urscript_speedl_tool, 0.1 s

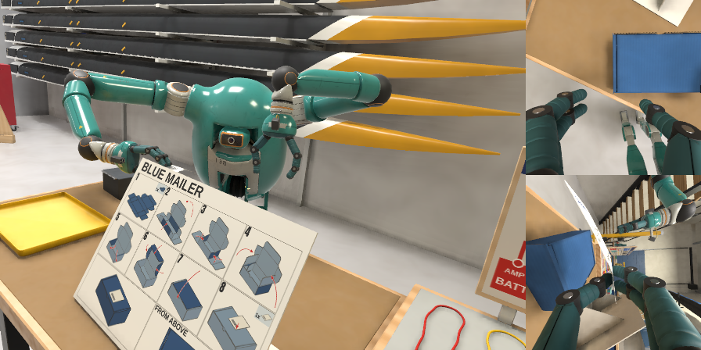R -240 281 905, 95 5 -31, 4 -100 -2, 0, tips 0 -8 145, 12 5 147, -12 7 146. L 55 256 884, -3 98 -21, -97 3 26, 74, tips 0 46 145, 12 -45 147, -12 -45 147. Base. Camera 465, 3 29 96, 99 -10 0

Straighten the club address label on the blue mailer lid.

speedl(in_tool([-0.056, -0.017, 0.178, 0.02, 0.13, -0.05]), a=5) # right
rq_move(255) # right
set_thumb([0.000, 0.000, 0.000]) # right
set_index([0.000, 0.000, 0.000]) # right
set_middle([0.000, 0.000, 0.000]) # right
speedl(in_tool([-0.054, 0.234, 0.064, 0.03, 0.29, 0.29]), a=5) # left
rq_move(104) # left
set_thumb([0.000, 0.000, 0.000]) # left
set_index([0.000, 0.000, 0.000]) # left
set_middle([0.000, 0.000, 0.000]) # left
set_base([0.000, 0.000, 0.00])
